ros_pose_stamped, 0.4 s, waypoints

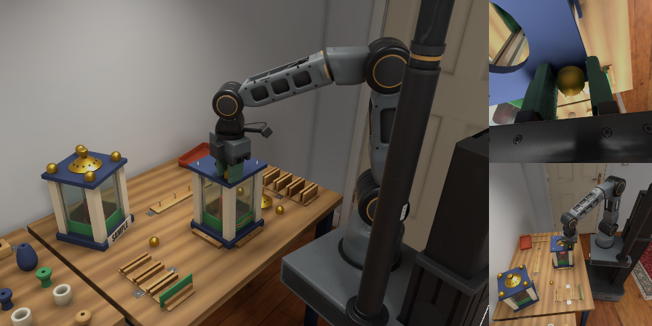R 330 247 1001, 0 1 -100, -100 -3 0, 33. Base. Camera -392 776 1516, 69 -55 -48, -61 -79 2
pose: {position: {x: 0.3298, y: 0.2467, z: 1.0006}, orientation: {x: -0.719, y: 0.695, z: 0.002, w: 0.003}}
gripper: {position: 0.0326}
base: {forward: 0.0000, left: 0.0000, turn_left: 0.000}

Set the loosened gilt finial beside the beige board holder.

pose: {position: {x: 0.3303, y: 0.2467, z: 1.0006}, orientation: {x: -0.308, y: 0.951, z: 0.003, w: 0.002}}
base: {forward: 0.0001, left: 0.0000, turn_left: 0.000}
